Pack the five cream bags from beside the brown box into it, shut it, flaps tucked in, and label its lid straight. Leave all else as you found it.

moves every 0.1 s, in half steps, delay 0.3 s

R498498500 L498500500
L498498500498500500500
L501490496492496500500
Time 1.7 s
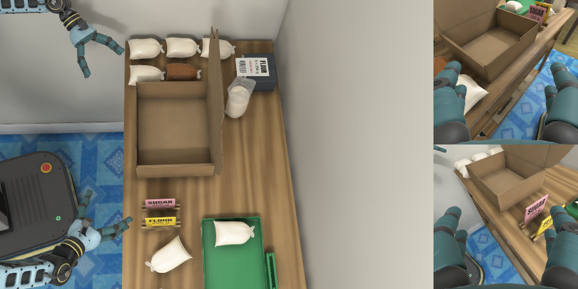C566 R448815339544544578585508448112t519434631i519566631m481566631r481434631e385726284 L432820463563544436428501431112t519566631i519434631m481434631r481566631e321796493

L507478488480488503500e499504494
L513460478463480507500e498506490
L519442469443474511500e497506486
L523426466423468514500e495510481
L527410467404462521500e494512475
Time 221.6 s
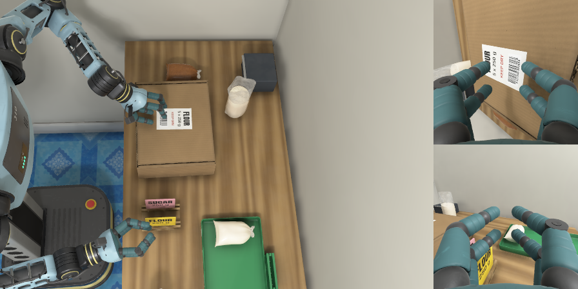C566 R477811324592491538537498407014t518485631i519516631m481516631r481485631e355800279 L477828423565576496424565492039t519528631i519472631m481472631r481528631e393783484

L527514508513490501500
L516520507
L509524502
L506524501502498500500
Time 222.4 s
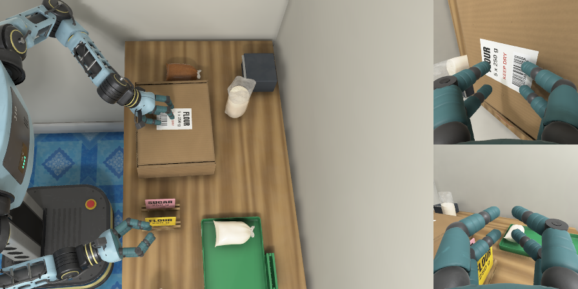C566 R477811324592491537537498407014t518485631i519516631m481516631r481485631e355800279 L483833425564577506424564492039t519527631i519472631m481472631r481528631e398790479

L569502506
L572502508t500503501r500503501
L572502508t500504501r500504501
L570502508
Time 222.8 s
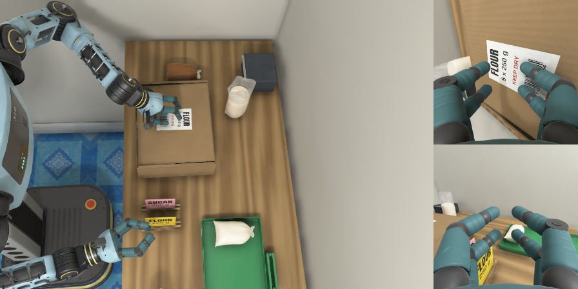C566 R477811324592491537537498407014t518485631i519516631m481516631r481485631e355801279 L491833425564577506424564492037t519526630i519472631m481472631r481525631e403791477

L567502505t500505501r500505501
L552504492
L530504479t500505501r500505501
L496506474r500506501
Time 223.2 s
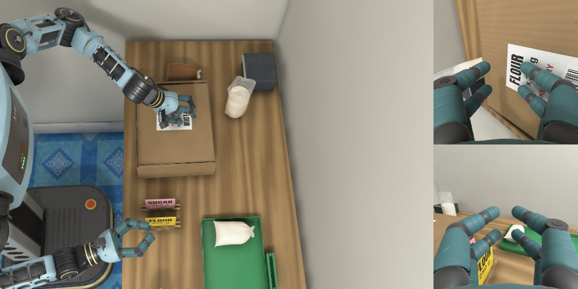C566 R476811324592491537537498407014t518485631i519516631m481516631r481485631e355801279 L502833427564577506423564492038t519526630i519472631m481472631r481526631e409792473

L466506477t500505501
L445508484t500506502
L432508489r500507501
L426506493t500507502e463492525
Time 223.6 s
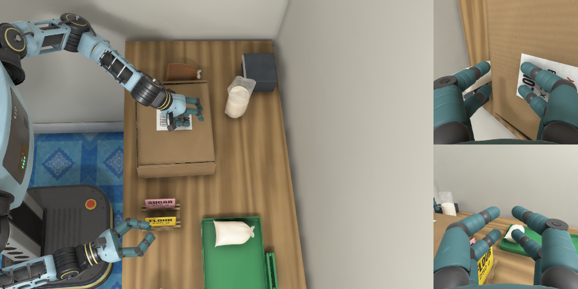C566 R477811324592491537537498407014t518485631i519516631m481516631r481485631e355801279 L504833423564577506424564493038t518526631i519472631m481472631r481526631e411794470

L426506493t500508501r500508501
L427508495t500508501
L429506494r500507501
L437490494
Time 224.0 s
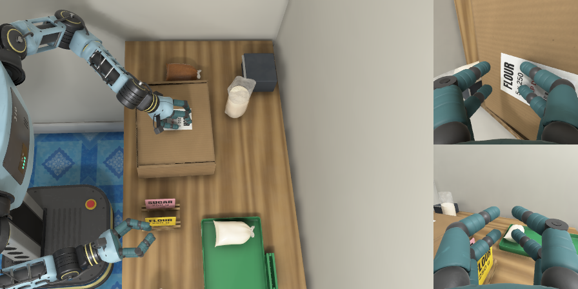C566 R477811324592491538537498407014t518485631i519516631m481516631r481485631e355800279 L493833422565576506424565492038t518527632i519472631m481472631r481527631e405793474

L447474494t500508500
L464458496t500506500
L477454497t500498499r500498500
L487464499t500495499r500495499
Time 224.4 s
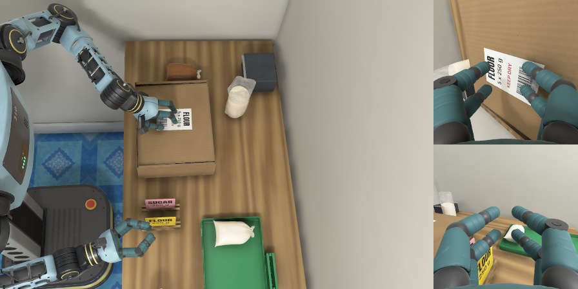C566 R477811324592491538537498407014t518485631i519516631m481516631r481485631e355800279 L483832421564576506424565492044t518533632i519472631m481472631r481532632e400792477

Lt500494499
hold
hold
hold
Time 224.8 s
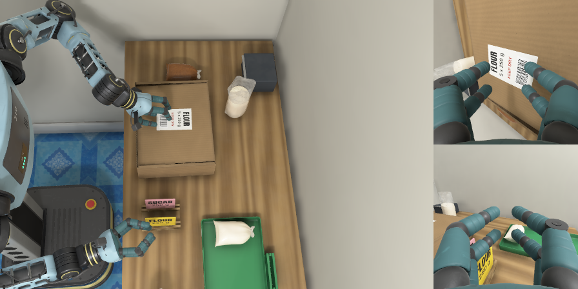C566 R477811324592491538537498407014t518485631i519516631m481516631r481485631e355800279 L480826421564576506424564492041t518530631i519472631m481472631r481530631e400790479

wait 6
L502484508t500509500i500491500m500491500r500508500
L505468519500500502500t500515500i500485500m500485500r500514500
L511442537499500504500
L516422550499500506500i500491500
L521406561500500508500r500504500
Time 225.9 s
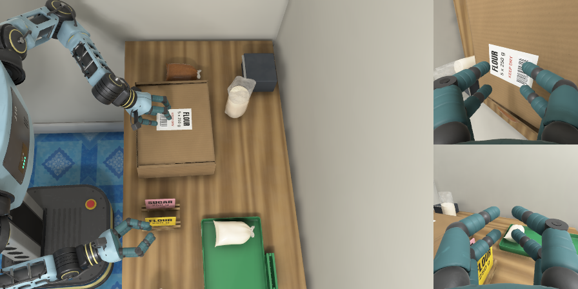C566 R477811324592491537537498407014t518485631i519516631m481516631r481485631e355800279 L480824421564577506424564492047t518532631i519469631m481469631r481532631e400789479

L521398565500500508500
L521400565500500508500e506440527
L518406559499500506500
L513424548499500504500
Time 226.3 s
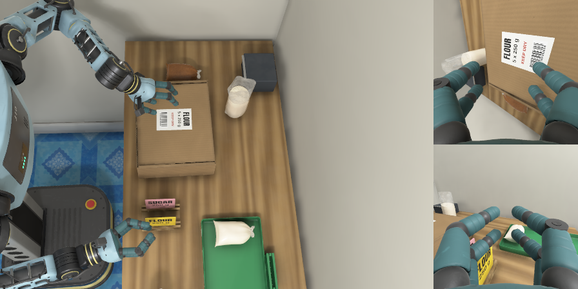C566 R477811324592491538537498407014t518485631i519516631m481516631r481485631e355800279 L483812430561579506421561492069t518543631i519458631m481458631r481542631e401781484

L510444535499500504500
L505466519500500502500
hold
hold
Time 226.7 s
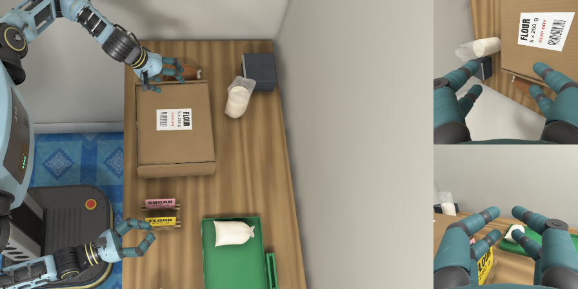C566 R477811324592491538537498407014t518485631i519516631m481516631r481485631e355800279 L486798439558581505419558492069t518543631i519457631m481458631r481543631e402773487

hold
hold
hold
hold
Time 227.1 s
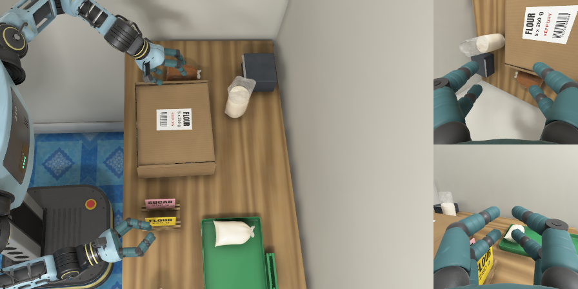C566 R477811324592491538537498407014t518485631i519516631m481516631r481485631e355800279 L487795441557582506419557492069t518543631i519457631m481458631r481543631e402772487

hold
hold
hold
hold
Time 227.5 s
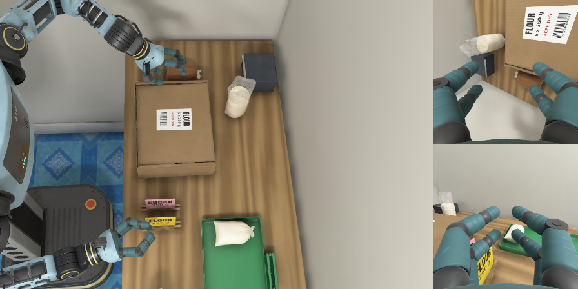C566 R477811324592491537537498407014t518485631i519516631m481516631r481485631e355800279 L487795441557582506419558492069t518543631i519457631m481458631r481543631e402772487

hold
hold
hold
hold
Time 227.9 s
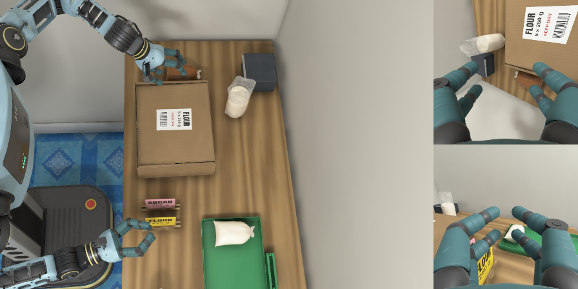C566 R477811324592491537537498407014t518485631i519516631m481516631r481485631e355800279 L487795441557582506419558492069t518543631i519457631m481458631r481543631e402772487

done
